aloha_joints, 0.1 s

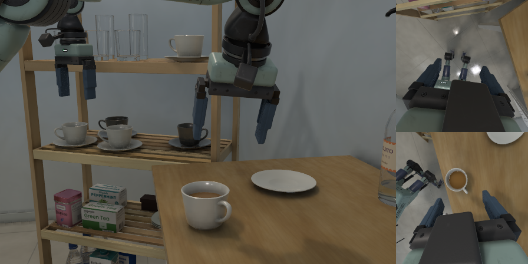R joints 39 12 -13 62 18 91 -96, 264 -524 187, 18 28 -94, 67 -74 -9, 94. L joints -37 28 1 68 -23 88 38, 363 -10 205, 0 0 -100, 0 -100 0, 94. Torso joints 180. Camera -254 -827 320, 80 56 -22, 58 -82 0
[-0.647, 0.484, 0.019, 1.192, -0.401, 1.531, 0.660, 1.00, 0.682, 0.218, -0.234, 1.076, 0.311, 1.587, -1.674, 1.00, 0.180]

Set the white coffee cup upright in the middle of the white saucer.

[-0.647, 0.485, 0.018, 1.190, -0.402, 1.532, 0.660, 1.00, 0.847, 0.407, -0.202, 0.933, 0.451, 1.695, -2.090, 1.00, 0.180]
